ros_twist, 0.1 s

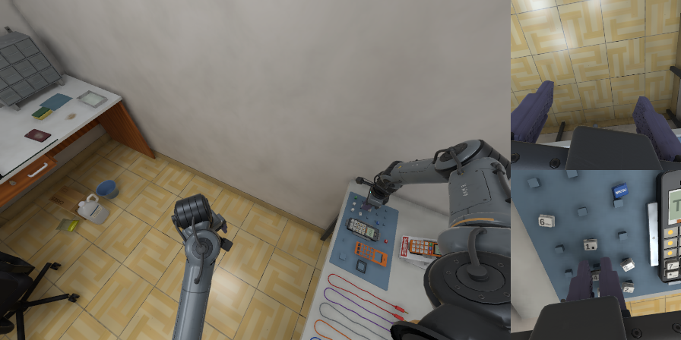R 184 -715 837, 0 0 -100, -31 95 0, 12. L 456 -81 1074, 0 0 -100, 0 -100 0, 94. Base. Camera 213 -49 1730, 43 -39 -82, -68 -74 0

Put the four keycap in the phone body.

right_twist: {linear: {x: -0.026, y: 0.059, z: 0.026}, angular: {x: -0.18, y: 0.04, z: 0.04}}
right_gripper: {position: 0.009}
left_twist: {linear: {x: 0.000, y: 0.000, z: 0.000}, angular: {x: 0.00, y: 0.00, z: 0.00}}
left_gripper: {position: 0.094}
cmd_vel: {linear: {x: 0.000, y: 0.000}, angular: {z: 0.00}}
